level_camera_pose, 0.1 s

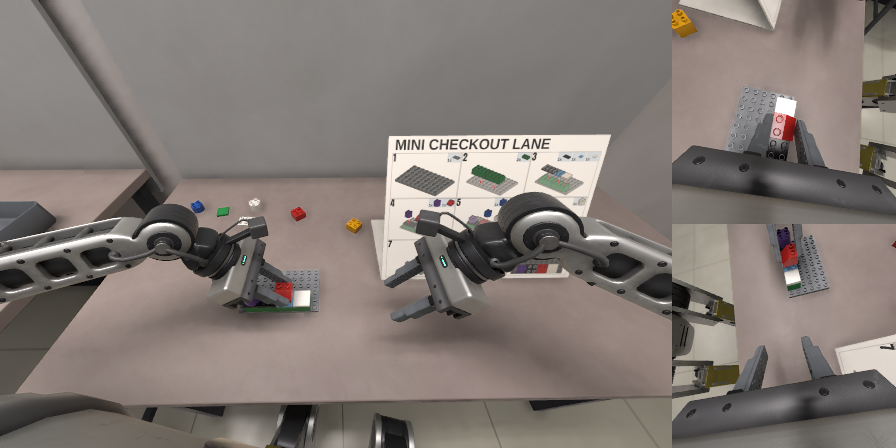R 99 351 173, -59 81 -2, -2 0 100, 48. L -101 395 208, 59 81 1, 2 0 -100, 31. Base. Camera 457, 0 72 70, 100 0 0
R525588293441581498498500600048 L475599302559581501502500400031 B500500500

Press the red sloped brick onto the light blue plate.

L475599302559581501502500400021
